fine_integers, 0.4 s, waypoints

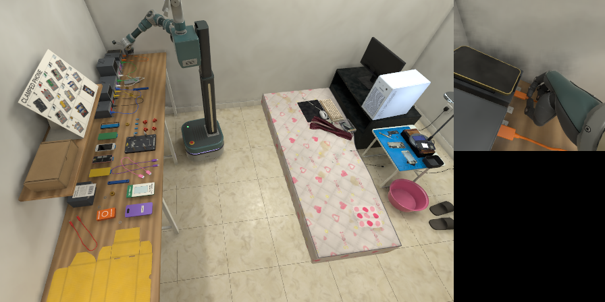R 525 -591 26, 26 -6 -96, -19 -98 1, 0, tips 15 38 106, 20 53 109, 6 44 64, -10 41 58, -22 42 52. Base. Camera 187 1653 1305, -16 -58 -80, -96 27 -1
52525,-59122,2610,30669,-2967,4130,0,1507,3812,10566,2048,5269,10906,635,4368,6407,-970,4104,5750,-2169,4158,5215,0,0,0

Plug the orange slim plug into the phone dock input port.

53185,-58951,2746,30567,-3211,4269,1,1907,4912,9966,2143,3973,10006,632,4432,6477,-1070,4304,5650,-2146,4192,5184,-4,0,6
